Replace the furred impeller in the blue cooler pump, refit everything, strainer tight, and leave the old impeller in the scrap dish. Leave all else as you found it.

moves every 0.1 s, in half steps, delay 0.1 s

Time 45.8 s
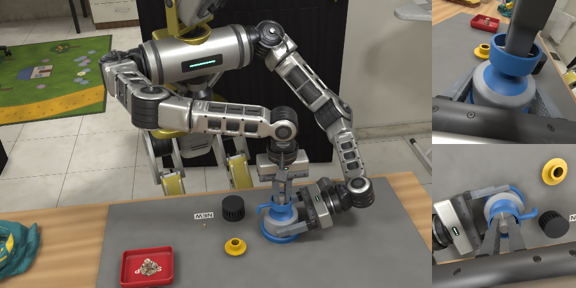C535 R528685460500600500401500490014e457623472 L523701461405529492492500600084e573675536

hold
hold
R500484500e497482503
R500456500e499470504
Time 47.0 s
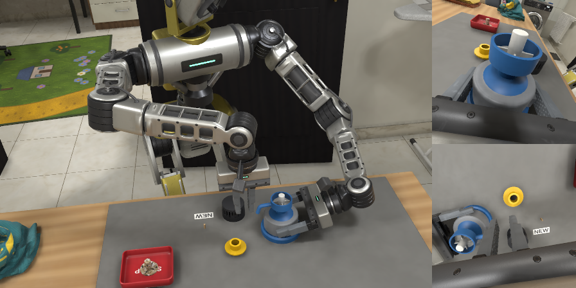C535 R503682448500600500401500488019e435619466 L523701461405529492492500600084e573675536

R477580487
R491558495
R499532499
R500514500500498500500
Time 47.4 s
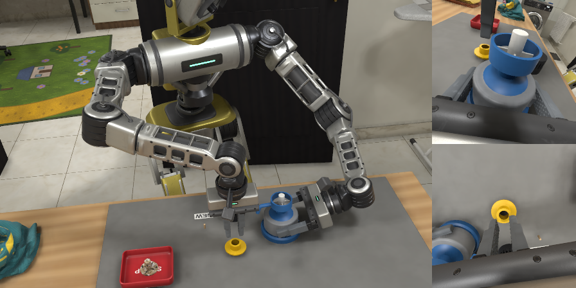C535 R499697446500600500401500488019e430627464 L523701461405529492492500600084e573675536

hold
hold
R503520500500500500531
R503536500
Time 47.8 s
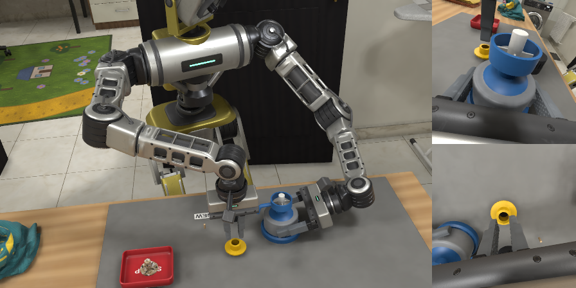C535 R499698446500600500401500487019e430628464 L523701461405529492492500600084e573675536

R500538500
R500524500
R500516500
R501512499
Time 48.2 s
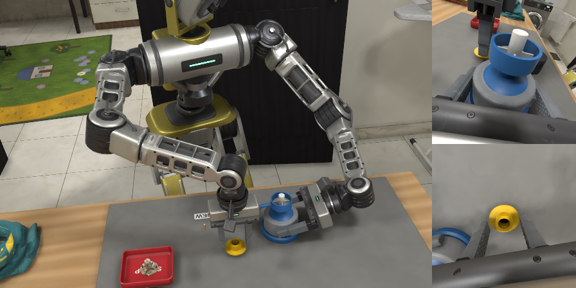C535 R499705446500600500401500487050e431631464 L523701461405529492492500600084e573675536

hold
hold
R500500500
hold
R500500500500500500460
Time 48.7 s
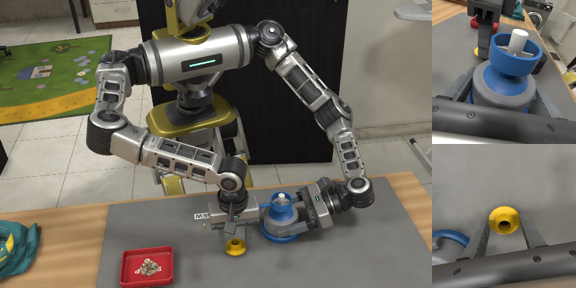C535 R499706446500600500401500487050e432632464 L523701461405529492492500600084e573675536

R500500500500500500460
R500500500500500500468
hold
R500496500
R500472500e500478500
